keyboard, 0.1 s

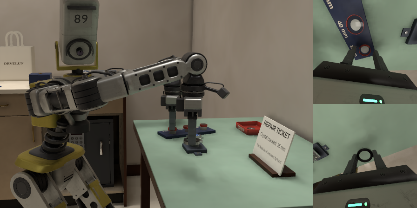R 102 309 1064, 0 100 0, -7 0 -100, 45. L 65 375 1457, 0 100 0, -10 0 -100, 50. Base. Camera 419, 0 20 98, 100 -1 0

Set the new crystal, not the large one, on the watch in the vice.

R> x10 L> a1 f1
